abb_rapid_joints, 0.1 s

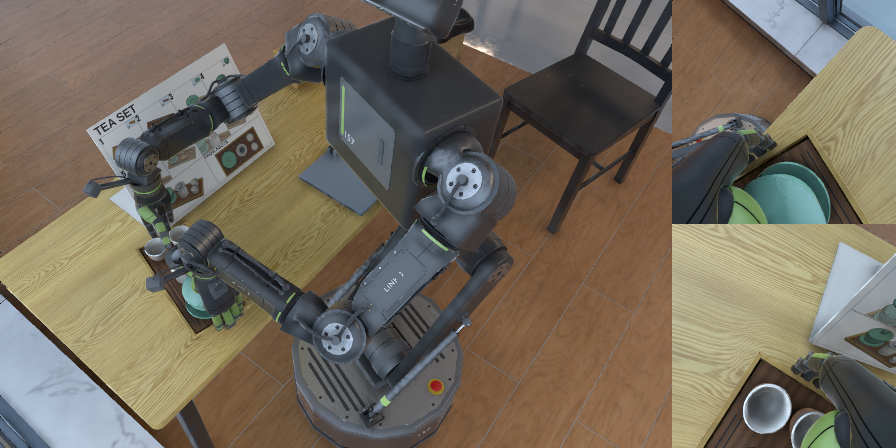R joints 29 38 -29 97 49 -103 118, 455 -241 114, -2 64 -77, 1 -77 -64, 96, tips 15 -25 116, 21 119 116, 4 120 117, -13 120 114, -28 115 94. L joints 48 5 -64 85 45 -100 165, 439 -69 107, 11 -62 -78, 13 -77 63, 96, tips 15 24 116, 21 -118 116, 4 -119 117, -13 -119 114, -28 -116 93. Torso joints 450. Base. Camera 549 611 1158, -33 -52 -78, -85 53 1
T_ROB_R: MoveAbsJ [29.2,38.1,-29.4,97.4,49.3,-103.2,117.9], vmax, fine, tool0;
T_ROB_R: g_MoveTo 96.0;
T_ROB_R: Set_thumb [15.2,-24.7,115.5];
T_ROB_R: Set_index [21.1,118.5,116.3];
T_ROB_R: Set_middle [4.2,119.6,117.3];
T_ROB_R: Set_ring [-12.5,119.7,114.0];
T_ROB_R: Set_little [-28.0,114.9,94.3];
T_ROB_L: MoveAbsJ [47.5,4.6,-64.4,84.6,45.1,-99.9,165.1], vmax, fine, tool0;
T_ROB_L: g_MoveTo 96.0;
T_ROB_L: Set_thumb [15.2,24.4,115.7];
T_ROB_L: Set_index [21.0,-118.2,116.5];
T_ROB_L: Set_middle [4.1,-119.2,117.3];
T_ROB_L: Set_ring [-12.8,-119.3,113.8];
T_ROB_L: Set_little [-28.2,-116.0,93.3];
Set_torso [449.8];
Set_base [0.0,0.0,0.0];

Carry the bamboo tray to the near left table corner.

T_ROB_R: MoveAbsJ [34.9,32.5,-32.3,88.3,48.9,-101.1,112.8], vmax, fine, tool0;
T_ROB_R: Set_thumb [15.2,-24.9,115.4];
T_ROB_R: Set_index [20.3,111.9,119.3];
T_ROB_R: Set_middle [3.4,94.5,121.8];
T_ROB_R: Set_ring [-12.5,112.8,117.7];
T_ROB_R: Set_little [-28.3,115.6,92.8];
T_ROB_L: MoveAbsJ [47.6,4.2,-62.1,81.2,44.9,-96.5,165.4], vmax, fine, tool0;
T_ROB_L: Set_thumb [15.3,24.4,115.7];
T_ROB_L: Set_index [20.2,-112.0,119.4];
T_ROB_L: Set_middle [3.9,-94.0,122.3];
T_ROB_L: Set_ring [-13.4,-111.1,117.0];
T_ROB_L: Set_little [-27.9,-116.1,93.4];
Set_base [0.1,0.0,0.0];
